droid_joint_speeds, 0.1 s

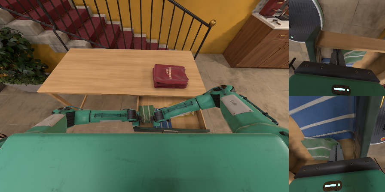R joints 59 25 -123 99 35 -49 14, 398 -80 765, 15 13 -98, -99 1 -15, 2. L joints 40 29 -96 97 33 -55 -8, 397 42 768, 14 -24 -96, 99 -2 14, 4. Torso joints 831. Base. Head 0 57. Camera 125 0 1608, 54 0 -84, 0 -100 0

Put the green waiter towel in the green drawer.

[-0.10, -0.04, -0.02, -0.12, 0.03, 0.08, -0.03, 0.98, -0.08, -0.04, -0.02, -0.13, 0.03, 0.08, -0.02, 1.00, 0.000, 0.000, 0.000, 0.00, 0.00, 0.00]
